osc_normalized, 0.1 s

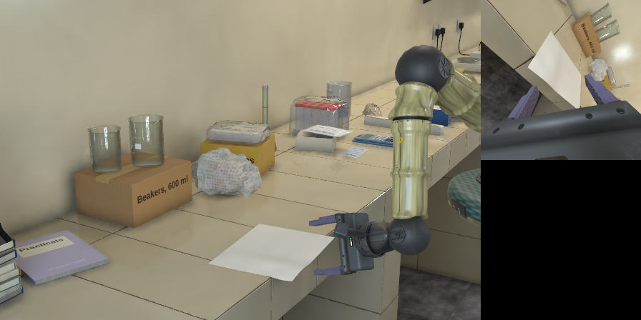R 555 104 67, 52 -76 -39, -3 -47 88, 90. Camera 975 1325 638, -20 -94 -28, -98 21 -1

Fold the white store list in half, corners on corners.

[0.005, -0.012, 0.043, 0.092, 0.016, -0.075, -0.63]
